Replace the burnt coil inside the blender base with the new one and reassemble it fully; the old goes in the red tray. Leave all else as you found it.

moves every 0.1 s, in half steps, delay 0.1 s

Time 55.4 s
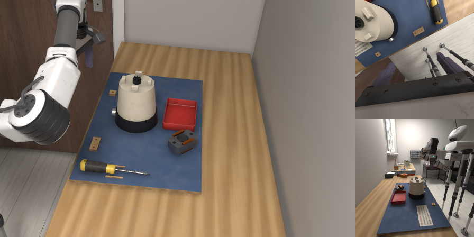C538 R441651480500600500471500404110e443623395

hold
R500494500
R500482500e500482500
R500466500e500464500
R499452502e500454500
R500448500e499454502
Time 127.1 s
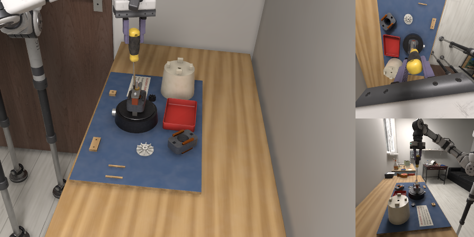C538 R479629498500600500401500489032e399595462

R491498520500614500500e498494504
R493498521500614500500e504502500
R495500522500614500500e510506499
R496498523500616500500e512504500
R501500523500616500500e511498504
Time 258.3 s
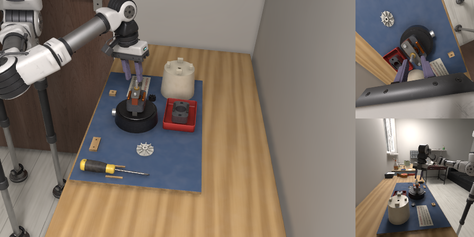C538 R477665501523597499418520553046e392640449

R468488416520568459500
R467492418527564460500
R465496417531562460500
R468500416534560459500e396612548
R468504416539556458500
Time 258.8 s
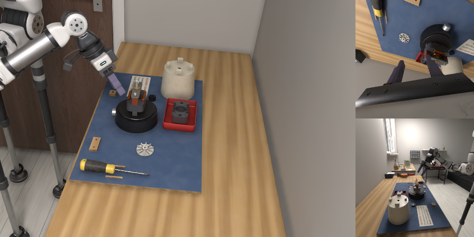C538 R468662478556583497473522594055e359663455

R467508418542550457500
R467512418529532459500
R471520420512512461500
R472530423501502462500
R473538428496500461500
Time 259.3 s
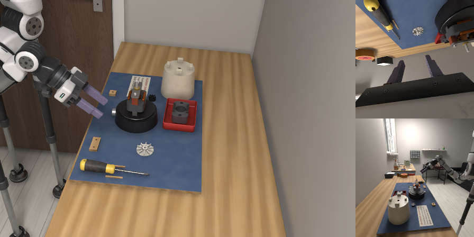C538 R460666456582557496506499600055e345694479

R477548437495500463500
R483558447495500463500e543600608
R491570463498500462500e567598614
R498578478498500462500e582588618
R503572490496500466500e597572610
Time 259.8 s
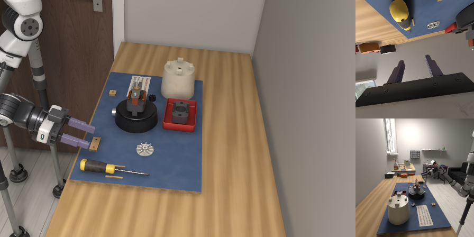C538 R455681442597524494506500600055e357720509

R505562498497500471500
R505542503499500481500
hold
hold
R500500500
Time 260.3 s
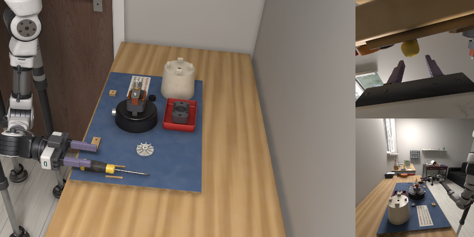C538 R456692441600505494506500600055e372727522

R500502500500500500500
R500516500
R501532503500502500500
R501542503500504500500
R502544501
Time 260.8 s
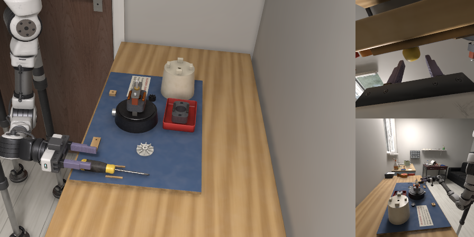C538 R456696441600505493507500600055e380729528

R500532500
R500514500
hold
R500500500500500500460
R500500500500500500460
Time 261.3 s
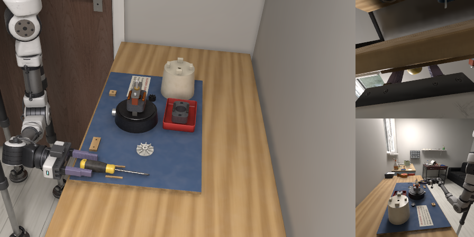C538 R456702441600505492508500600055e385729530

R500500500500500500460
hold
R500500500500500500460
R500500500500500500490
R500500500500500500490
R500500500500500500490
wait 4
R500478500
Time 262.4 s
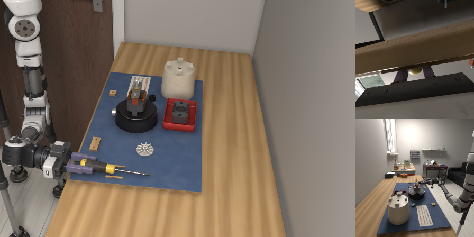C538 R456702441600505492508500600032e385729530

R503456499500500504500
R509446500501500514500
R518442501504500523500
R526434503503500529500
R529428505502500533500
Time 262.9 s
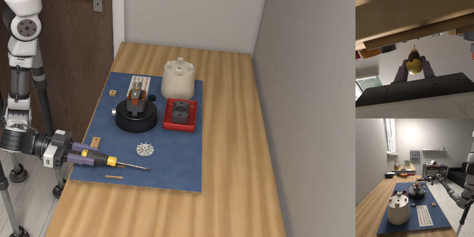C538 R460688442597522493508500600032e362723512

R533426507502500533500
R534426509496498532500
R534426514465484535500
R533426518433464539500
R531428522421448541500
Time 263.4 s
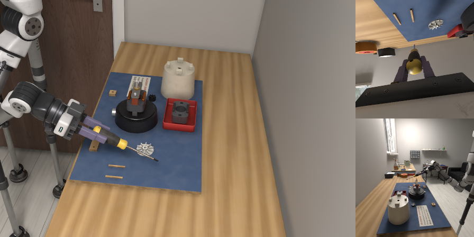C538 R468670445587549493498518598032e353695475

R529428525421442541500
R529428530426436539500
R529430534431432539500
R527432538435426540500
R524434543438422539500
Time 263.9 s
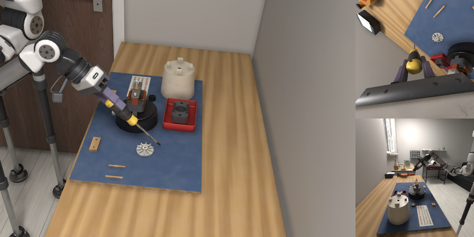C538 R477650454564576495430561538032e364655452

R521434550445418538500
R519438553450416537500
R517442561455412537500
R514446567461408538500e572390510
R508452573468406537500e557374525
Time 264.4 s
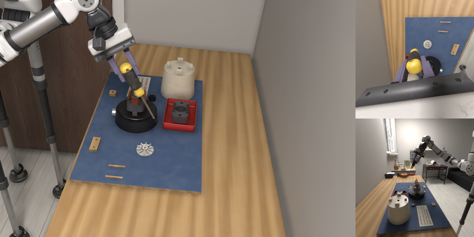C538 R481635468540592497417535458032e384624450

R503460577474404536500e560398528
R501472582479402534500e572434526
R498486583485400535500e571446528
R494504574492400532500e564472521
R491516559495406525500e558504511
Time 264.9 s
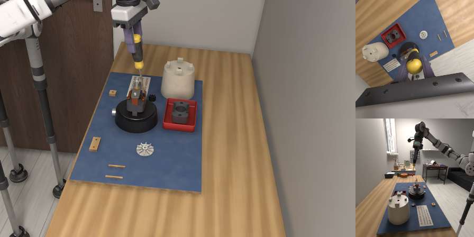C538 R481628491506600499489500401032e401605457

R495514534500440513500
R499506511
hold
R498498499500500500500
R500500500
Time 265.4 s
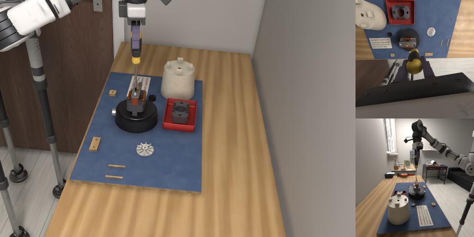C538 R480630495500600500516500401032e406607458

hold
R502508501
R502514501
R500520500
R500520500500508500500
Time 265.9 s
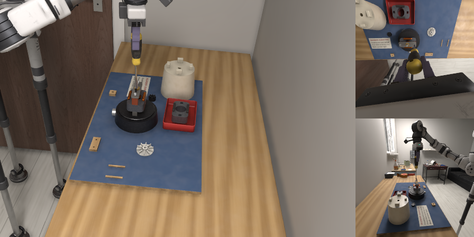C538 R480632495500600500516500401032e406608457

R500518500500546500500
R503518499502588501500
R503518499502610501500e475458512
R503518499500616500500e473454515
R503518499500616500500e478462515
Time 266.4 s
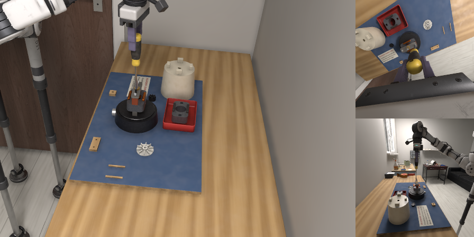C538 R480632496501600500454500411032e401599460

R503518499502616501500e490486506
R503518499502616501500e502508496
R503518499502614501500e502508496
R503518499502614501500e501506498
R503518499502616501500e502506496
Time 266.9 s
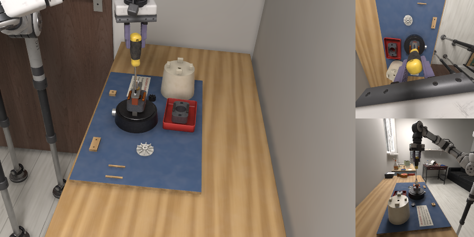C538 R480632496501600500400501496032e400597461

R504518497502616501500e498500499
R504518497502616501500e500506496
R504518497500616500500e501512494
R504518497500614500500e500508496
R504518497500614500500e500510496
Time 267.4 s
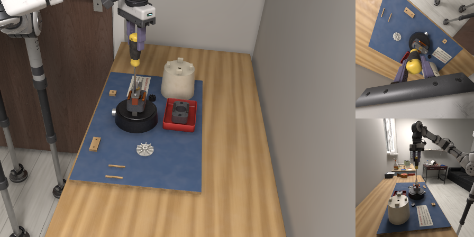C538 R481632496500600499447501585032e401596461

R502518496500616500500e497506496
R502518496501616498500e496506495
R502518496501616498500e496508495
R502518496500614500500e499506497
R502518496500614500500e498508495
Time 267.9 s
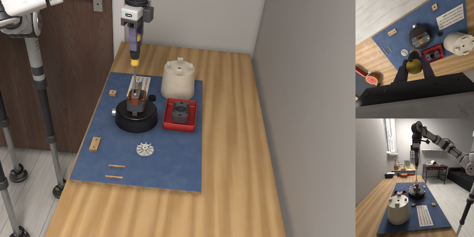C538 R481632495500600500547500588032e401596461

R502518496500616500500e497510494
R500518496500608500500e495506497
R501518498500568500500e494502499
R501518498498526499500e495504497
hold
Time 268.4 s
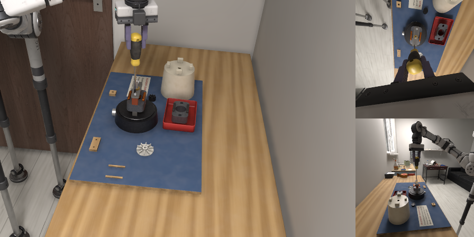C538 R481632495500600500597500526032e400596461

hold
R504508497500496500500
R504500497500486500500
R503498499500448500500
R502498501500408500500
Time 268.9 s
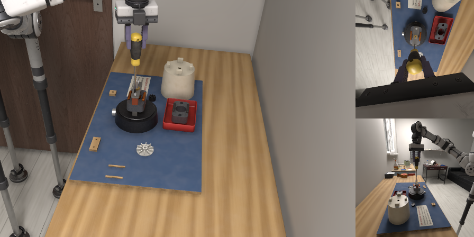C538 R481632495500600500594500534032e401598461

R501498503500390500500
R502500501500386500500e516530488
R501500503500384500500e510518494
R499500502500386500500e500500500
R499500502502386501500e500500500
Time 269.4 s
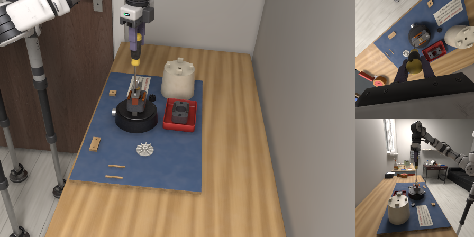C538 R481632495500600500520500598032e405605458

R499500502502386501500e500500500
R499500502500384500500e500500500
R497500501500384500500e501504498
R497500501500386500500e498500499
R499500502502386501500e501504498
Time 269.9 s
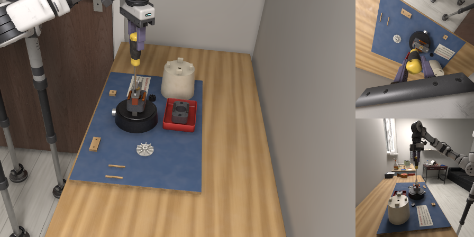C538 R481632496500600500425500566032e405605458

R498500499500384500500e497498501
R498500499500384500500e495494502
R498500499500386500500e498500499
R498500499502386501500e497496501
R498500499499384502500e501504498
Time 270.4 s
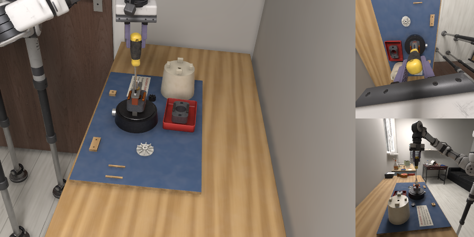C538 R481632496500600500406500466032e404605458

R498498499500384500500e500502500
R500500500500384500500e500500500
R499500497500386500500e503504499
R499500497499386502500e512520495
R501500498500392500500e505508498
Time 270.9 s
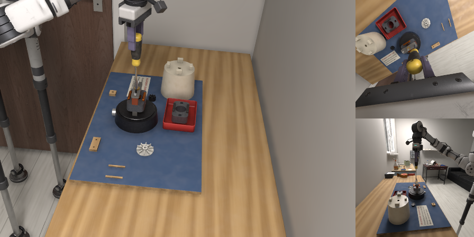C538 R480632495500600500484500401032e405607457

R501500498500432500500e497494501
R500498500500474500500
hold
R500500500
hold
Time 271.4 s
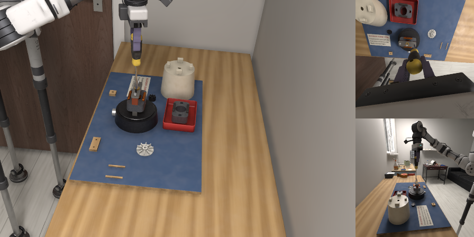C538 R480632495500600500525500403032e405606458

hold
R500500500
R500508500
R500516500500508500500
R500514500500548500500
R500514500500590500500e478464511
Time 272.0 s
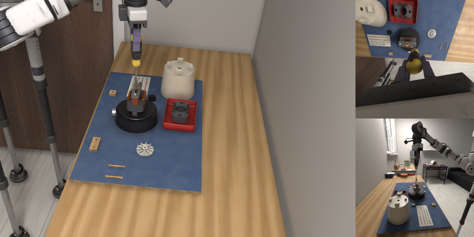C538 R480632495501600500519500402032e404605458

R502514501499612502500e473452517
R502514501500618500500
R502514501500618500500e488480509
R503514499502618501500e500502500
R503514499502618501500e501504498
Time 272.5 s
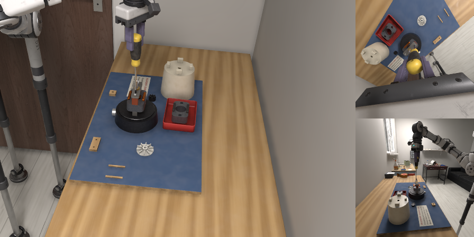C538 R480632496500600499426500433032e400597461

R503514499500618500500e502506496
R502514501500616500500e504512493
R503514499500616500500e501502498
R503514499500618500500e500502500
R503514499500618500500e502508496
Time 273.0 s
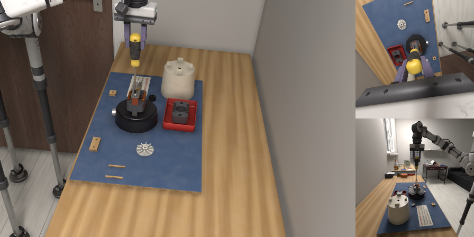C538 R481632496500600500410500543032e400597461

R504514497500618500500e500500500
R504514497500618500500e499504497
R504514497500618500500e500508496
R504514497500618500500e499504497
R502514496500618500500e500508496
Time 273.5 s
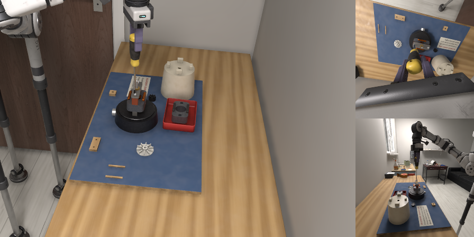C538 R481632496500600500484500599032e401597461

R501514498498618499500e495504497
R501514498498618499500e496502498
R502514496500618500500e500510496
R502514496500616500500e498502499
R501514498500608500500e499504497
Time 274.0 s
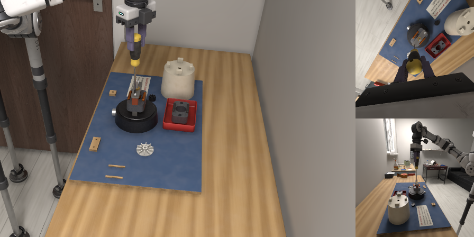C538 R481632495500600501579500561032e400597461

R501514498498570499500e500508496
R501514498500528500500
hold
hold
R503504499497496501500
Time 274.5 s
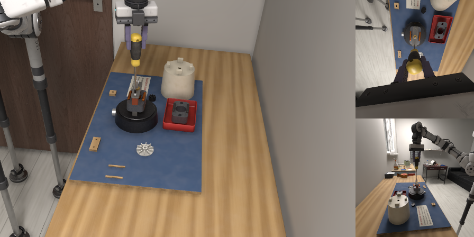C538 R481632495500600501597500524032e400597461

R503494499499486502500
R502492501500448500500
R499494502500408500500
R499500502500388500500
R501502503500386500500e514526492
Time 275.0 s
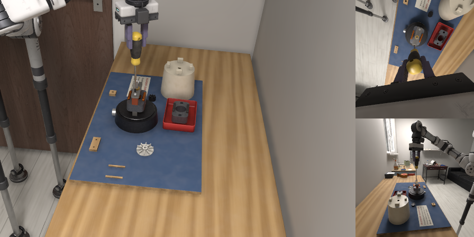C538 R481631495500600500575500566032e404603459

R501500503500384500500e509514496
R499498502500384500500e503502499
R501500503502386501500e500498500
R499502502502386501500e500502500
R499500502500386500500e497498501
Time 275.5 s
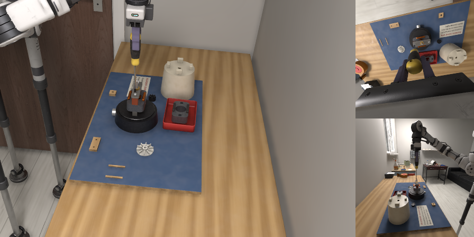C538 R481631496500600500479500598032e405605458

R499500502500386500500e501504498
R497498501500384500500e500500500
R498500499502384501500e495494502
R498500499500386500500e498500499
R498500499500386500500e498498499
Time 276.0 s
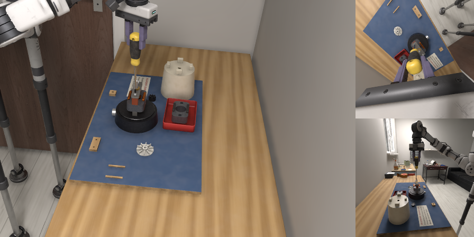C538 R481631496500600500405500530032e405605458

R498500499500384500500e501504498
R498500499499384502500e500500500
R498500499499384502500e500500500
R498500499502386501500e500500500
R499500497502386501500e495496502
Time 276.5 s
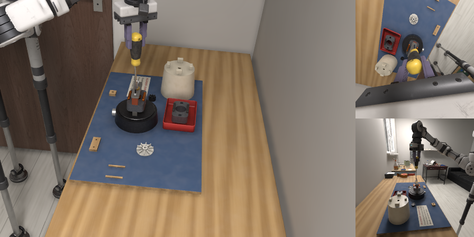C538 R480631496500600500428500431032e404605458

R501500498500384500500e504508497
R501498498500384500500e505508498
R501500498500392500500e505508498
R501500498500432500500
hold
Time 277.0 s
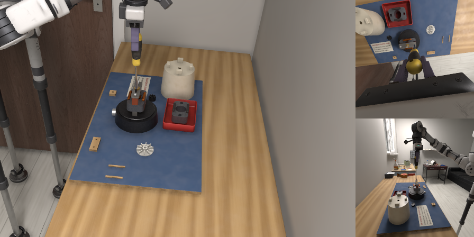C538 R480632495500600500519500402032e405607458

hold
R499500502500500500500
hold
R500498500
R501500498
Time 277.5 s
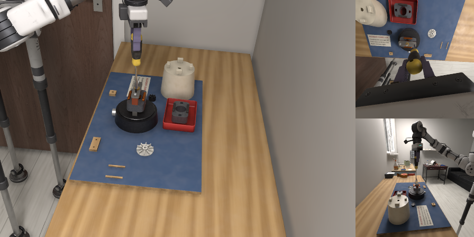C538 R480632495500600500524500403032e405607457

R500508500
R500516500500506500500
R500512500500546500500
R500510500500590500500
R500510500500612500500e473454515
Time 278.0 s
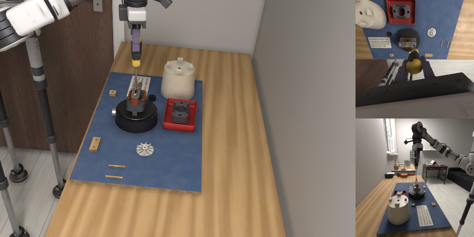C538 R480632495500600500491500400032e404604458

R500510500500618500500e473448520
R502510501500618500500e484470512
R502510501499618502500e495490504
R503510499500618500500e500500500
R503510499500618500500e501502498
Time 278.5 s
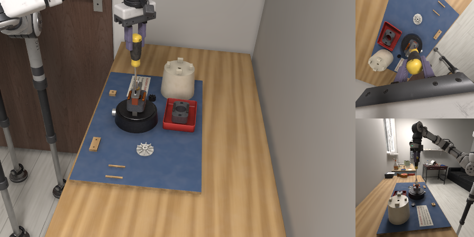C538 R480632496500600500408500460032e400597461

R503510499500616500500e500500500
R503510499500616500500e501504498
R503510499500618500500e503510495
R503510499500618500500e498500499
R503510499500618500500e498502499
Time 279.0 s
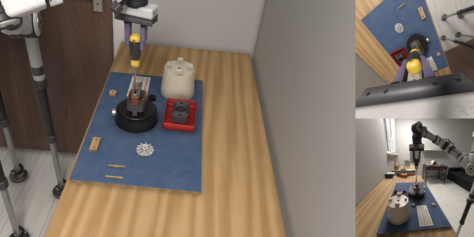C538 R481632496500600500415500552032e401597461

R503510499498618499500e502508496
R503510499500618500500e502506496
R502510496500618500500e499506497
R499506497500616500500e500500500
R499506497499616502500e499498502
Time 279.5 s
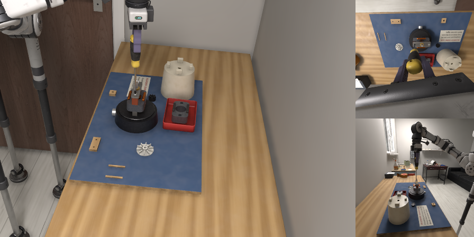C538 R481633496500600500505500600032e400597461

R501506498499618502500e503502499
R501506498499618502500e500500500
R499506497500616500500e498498499
R498506499500608500500e501510494
R500506500500570500500e506516494
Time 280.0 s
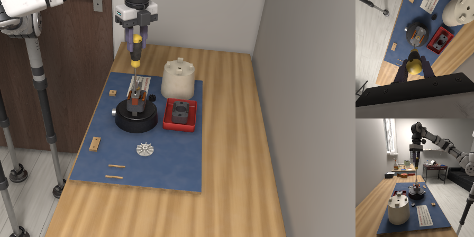C538 R481633495500600500589500545032e400598461

hold
R500506500500506500500
hold
hold
R503496499502496501500
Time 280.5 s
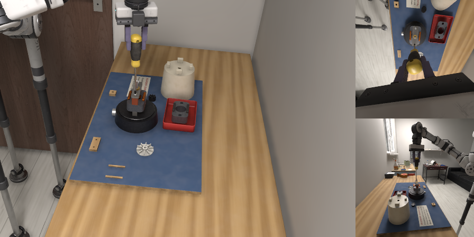C538 R481633495500600499597500525032e401598460

R503488499502484501500
R502488501500448500500
R499494502500408500500
R501498503500388500500
R502500501500386500500e513520493
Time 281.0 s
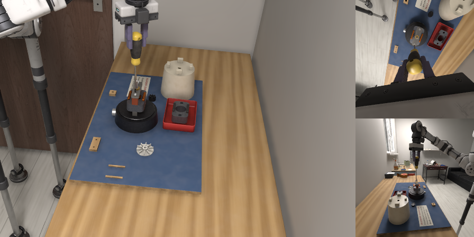C538 R481631495500600500575500567032e405604459

R499500502500386500500e504506497
R499500502500386500500e500500500
R499500502500386500500e496494503
R499500502500384500500e499496502
R497500501500384500500e500500500
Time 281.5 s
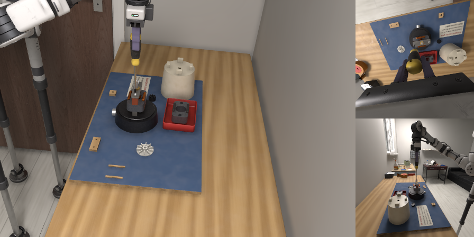C538 R481631496500600500479500598032e405604458

R497500501502386501500e500498500
R500500500501386503500e503504499
R500500500500384500500e500498500
R497500501500384500500e501504498
R497498501500386500500e498500499
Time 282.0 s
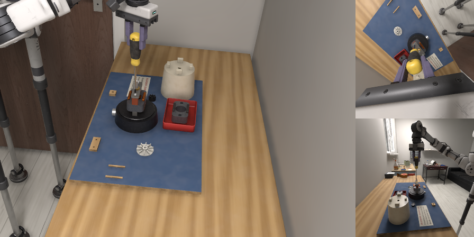C538 R481631496500600500404500529032e405605458

R498500499500386500500e495494502
R499500497500384500500e498500499
R498500499502384501500e500500500
R500500500501384503500e502500501
R499498497500386500500e500500500
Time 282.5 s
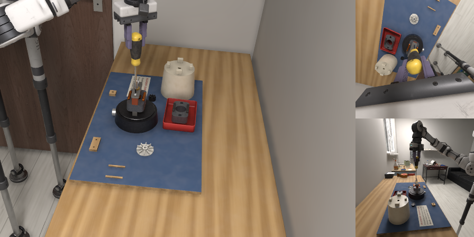C538 R480631495500600500428500430032e404605458

R501498498500386500500e498500499
R501500498500384500500e503506499
R501502498500392500500
R500510500500432500500
R500516500500482500500
